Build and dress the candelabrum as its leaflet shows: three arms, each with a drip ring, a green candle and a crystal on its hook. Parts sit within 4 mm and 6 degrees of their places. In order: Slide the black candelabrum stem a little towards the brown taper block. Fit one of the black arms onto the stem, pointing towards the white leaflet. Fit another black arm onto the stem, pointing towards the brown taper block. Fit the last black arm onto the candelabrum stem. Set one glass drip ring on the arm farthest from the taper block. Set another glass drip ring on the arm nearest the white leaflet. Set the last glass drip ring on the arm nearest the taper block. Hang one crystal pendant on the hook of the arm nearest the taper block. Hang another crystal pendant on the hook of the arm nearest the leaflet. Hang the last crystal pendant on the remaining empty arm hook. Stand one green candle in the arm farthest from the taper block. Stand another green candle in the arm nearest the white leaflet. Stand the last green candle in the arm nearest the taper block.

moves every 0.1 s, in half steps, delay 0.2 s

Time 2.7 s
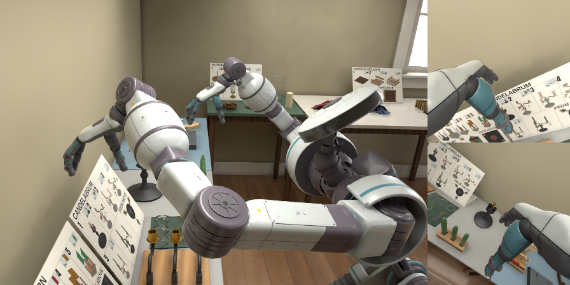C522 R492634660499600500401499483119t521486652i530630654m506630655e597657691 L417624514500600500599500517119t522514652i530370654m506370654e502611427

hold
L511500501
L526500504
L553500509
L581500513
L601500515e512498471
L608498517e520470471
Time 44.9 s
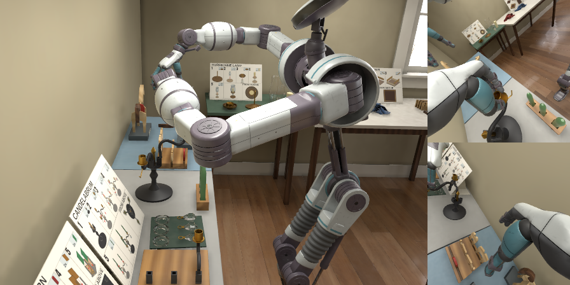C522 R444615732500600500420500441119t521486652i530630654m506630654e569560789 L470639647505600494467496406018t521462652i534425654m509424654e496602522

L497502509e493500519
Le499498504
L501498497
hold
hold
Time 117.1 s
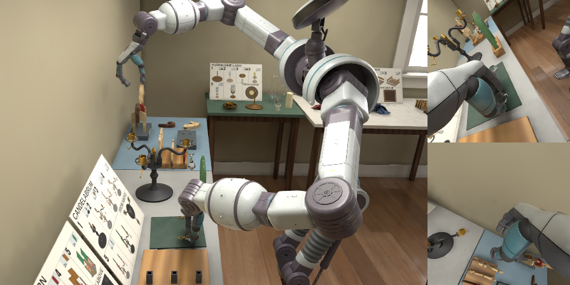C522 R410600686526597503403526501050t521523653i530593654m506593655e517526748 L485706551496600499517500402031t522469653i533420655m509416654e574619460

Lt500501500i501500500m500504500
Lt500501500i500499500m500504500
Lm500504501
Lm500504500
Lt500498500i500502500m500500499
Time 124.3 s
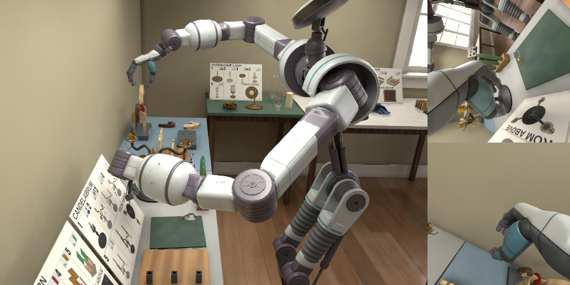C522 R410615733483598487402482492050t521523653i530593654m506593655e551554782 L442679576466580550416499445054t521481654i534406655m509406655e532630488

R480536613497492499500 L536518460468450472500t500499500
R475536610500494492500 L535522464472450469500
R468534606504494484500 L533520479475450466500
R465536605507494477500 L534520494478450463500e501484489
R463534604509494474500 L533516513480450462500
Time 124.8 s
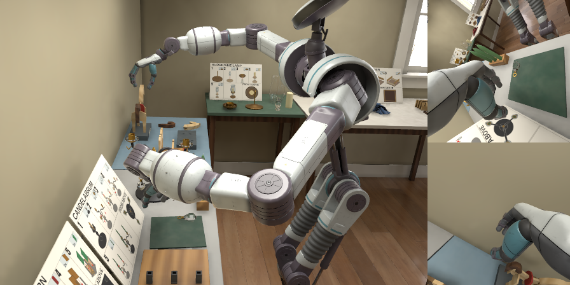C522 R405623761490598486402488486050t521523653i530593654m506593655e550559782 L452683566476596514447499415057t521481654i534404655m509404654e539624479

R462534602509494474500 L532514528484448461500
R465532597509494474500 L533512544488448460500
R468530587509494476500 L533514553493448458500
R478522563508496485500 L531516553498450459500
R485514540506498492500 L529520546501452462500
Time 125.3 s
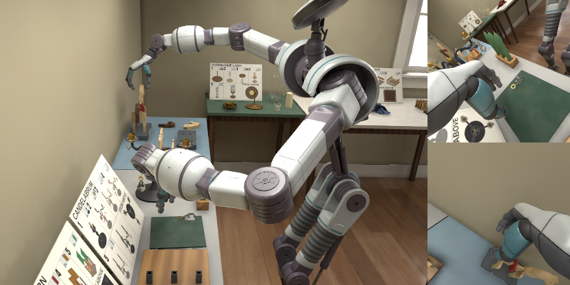C522 R398631785511599492402509480050t521523653i530593654m506593655e526561769 L461687575509600498489499401057t521481654i534403655m509404654e537624481

R496506520 L521520529501464470500e502512506
L515518516502476480500
R503500501 L506512506501488489500
hold
hold
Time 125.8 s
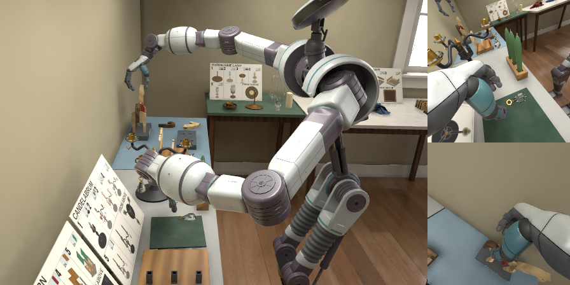C522 R397632789513599494403512480050t521523653i530593654m506593655e519563764 L466691580528596503513500401057t521481654i534403655m509404654e537627483

hold
hold
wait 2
R501500502 L500498500
hold
R501500502
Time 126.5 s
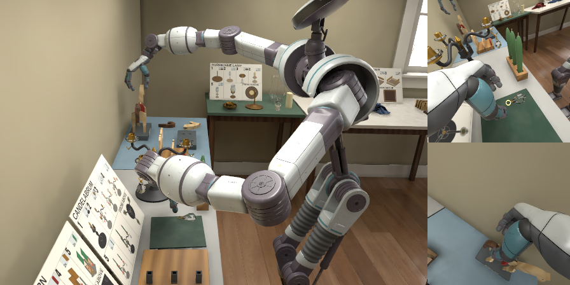C522 R397633789513599494403512480050t521523653i530593654m506593655e519563764 L466691580528596503513500401057t521481654i534403655m509404654e537627483

hold
hold
L513508500t500496500i500504500m500503500
L528520502500504500500t500494500i500506500m500505500
L545534505500506500500i500506500m500505500
L557542508500508500500t500495500i500506500m500505500
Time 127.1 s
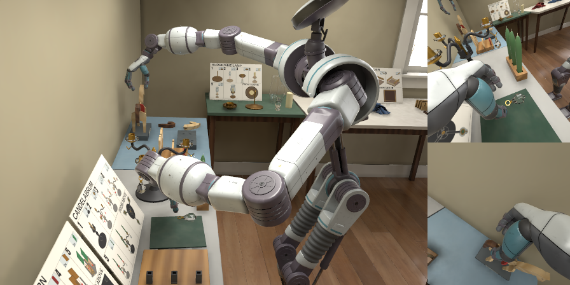C522 R397633789513599494403512480050t521523653i530593654m506593655e519563764 L468693581528596503512500401050t521478654i534407655m509406654e538628482

L556548506500506500500t500495500i500506500m500505500
L547548504t500495500i500506500m500505500
L534538502t500495500i500506500m500505500
L523528501t500495500i500506500m500505500
L513516500t500494500i500506500m500505500
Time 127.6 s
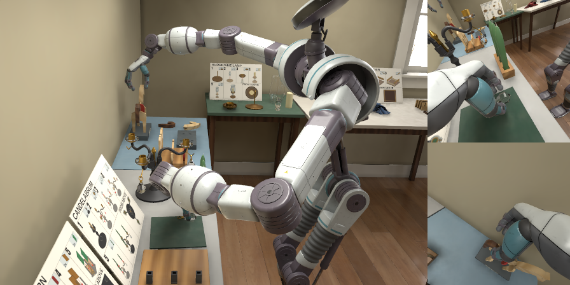C522 R397633789513599494403512480050t521523653i530593654m506593655e519563764 L480704582528596502508500400034t521470654i534416655m509414654e544632480

Lt500494499i500501499m500505500e501496497
Lt500498499m500505500
Lt500496499i499504499m500501499
Lt500492498i499507499m500502498
Lt501490498m500503498
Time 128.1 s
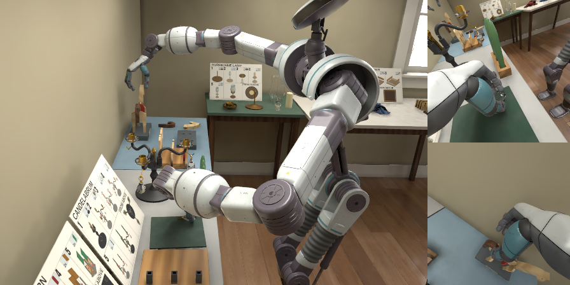C522 R397633789513599494403512480050t521523653i530593654m506593655e519563764 L482706582528596502508500400026t521466653i534420654m509419654e545632480

hold
Lt501491498
hold
L500496500
L500488500
L498472501t501491498
L498454501501498502500t501490498i499506499
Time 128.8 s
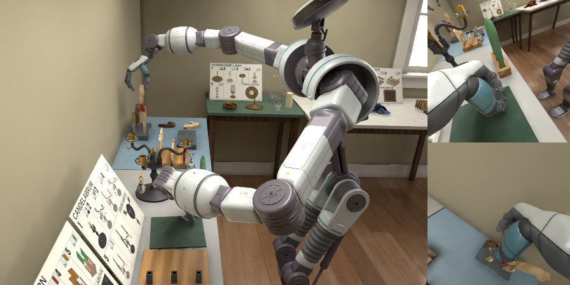C522 R397633789513599494403512480050t521523653i530593654m506593655e519563764 L482704582528596502508500400025t521465653i534421655m509419654e545632480

L495430506501492504500m499504499
L493410513500486506500t501489498
L483400526498480507500t501488497i499507498m500505498e491460484
L475402541497476509500
L465408555497476509500
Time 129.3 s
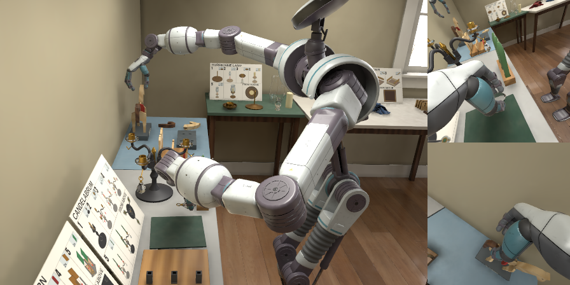C522 R397632789513599494403512480050t521523653i530593654m506593655e519563764 L479684585523597504518499402024t521465653i534421655m509419654e545626476

L459416565495476512500
L453420571495474512500
L450422576495474512500
L447424579495476512500e431480548
L446428582493476513500e425476557
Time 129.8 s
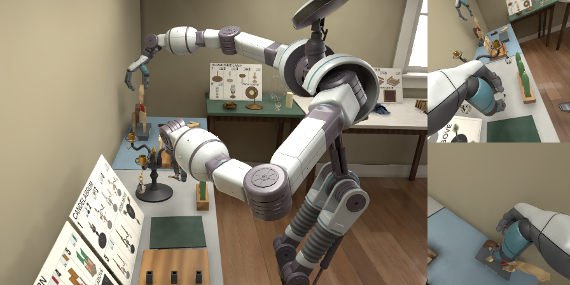C522 R397633789513599494403512480050t521523653i530593654m506593655e519563764 L468664602513599503540498408024t521465653i534421655m509419654e534620482

L443432587493474513500
L442436589493474513500
L438438590491474511500
L436442591491474511500
L433448594491474511500
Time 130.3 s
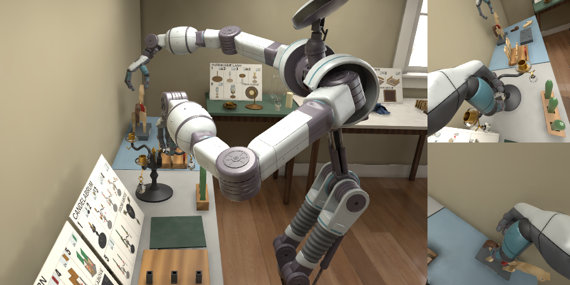C522 R397633789513599494403512480050t521523653i530593654m506593655e519563764 L454649622505600499557497418024t521465653i534421655m509419654e514615499

L429456595491474511500e427466608
L425464596490472509500e431462615
L423474595490472507500e439464621
L419486596492472507500e447470627
L416498595492472507500
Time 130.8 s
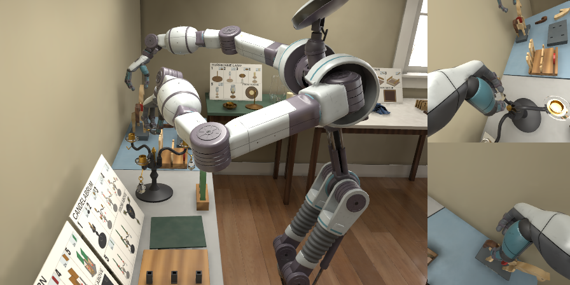C522 R397633789513599494403512480050t521523653i530593654m506593655e519563764 L435638645499600491575495434024t521465653i534421655m509419654e496606527

L413512592492472507500
L414526587494474506500
L415542583493474504500
L417552578495474504500e492488630
L422562572495474504500e495466625
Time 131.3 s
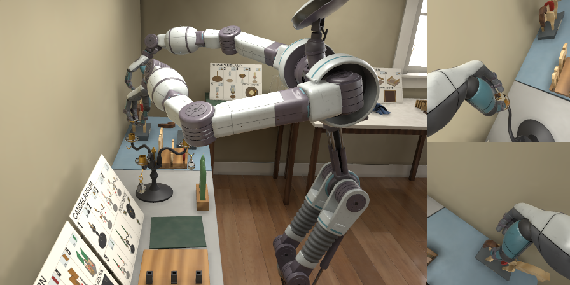C522 R397633789513599494403512480050t521523653i530593654m506593655e519563764 L412643669500599484590493456024t521465653i534421655m509419654e488602560

L428570564495472504500e500452623
L446580548493472504500e508476615
L468588526493470504500e516510593
L494584506493476504500
L508560491495484504500
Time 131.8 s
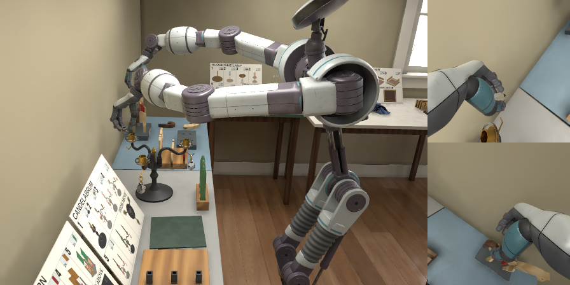C522 R397633790513599494403512480050t521523653i530593654m506593655e519563764 L399659681503598479597492478024t521465653i534421655m509419654e489596591

L510534486496492501500
L507516489
L503506497500500500500
hold
hold
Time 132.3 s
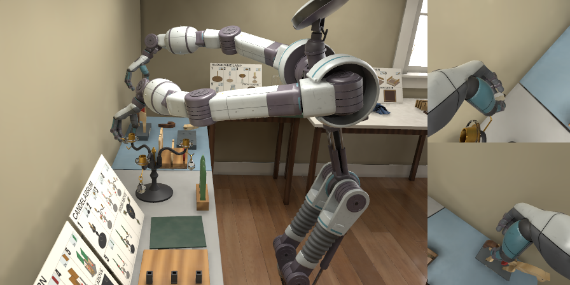C522 R397632789513599494403512480050t521523653i530593654m506593655e519563764 L400667679503597477599493486024t521465653i534421655m509419654e490600593

hold
hold
L503504495500492500500
L503508491500484500500
L505518484499472503500
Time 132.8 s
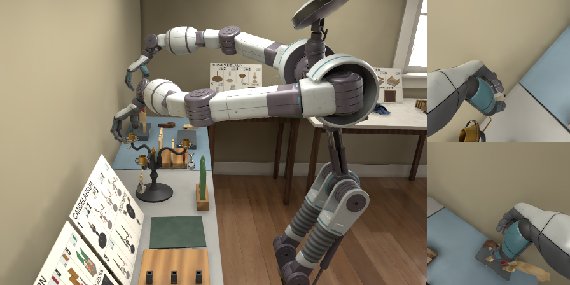C522 R397633789513599494403512480050t521523653i530593654m506593655e519563764 L400667679504597477599493487024t521465653i534421655m509419654e490600593

L506522479497466503500
L511522480497472503500
L512518484498484501500
L512516486
L513516488
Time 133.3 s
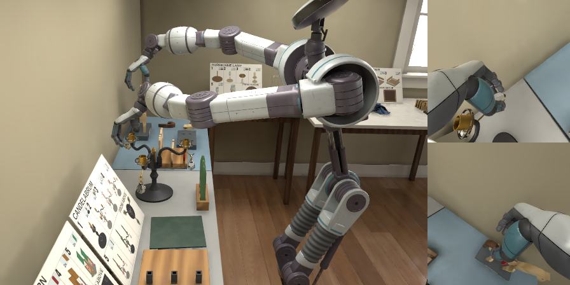C522 R397633790513599494403512480050t521523653i530593654m506593655e519563764 L403672675507597478599495509024t521465653i534421655m509419654e491603594

L509516487498498501500e498504486
L505518488499496503500e500504492
L503520491499494503500e501506496
L503522489499492503500e505512496
L504522486499492504500t502488497m499504499e503512495
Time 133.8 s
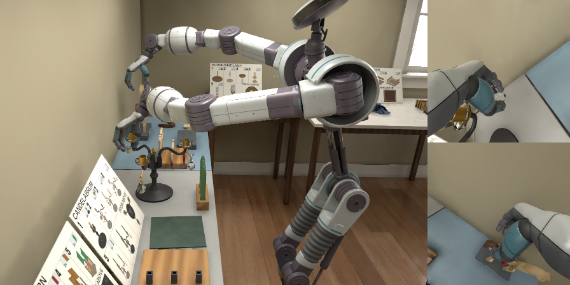C522 R397632789513599494403512480050t521523653i530593654m506593655e519563764 L405677672506597477599496512024t521465653i534421655m509419654e491605591

L502518485499492504500e501510491
L502514487
L501514491501496502500
hold
hold
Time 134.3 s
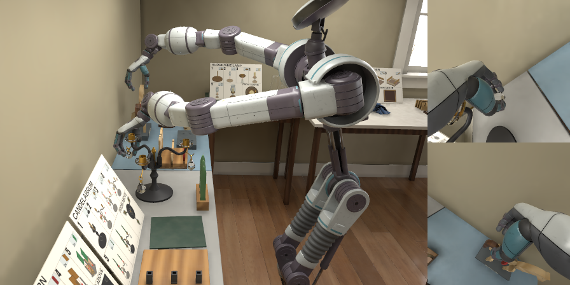C522 R397633789513599494403512480050t521523653i530593654m506593655e519563764 L405681669505597477598499518023t522464653i534423654m508419654e491608590

L502500499
hold
R500500500
L499502503t500490498m500506499
L499504504
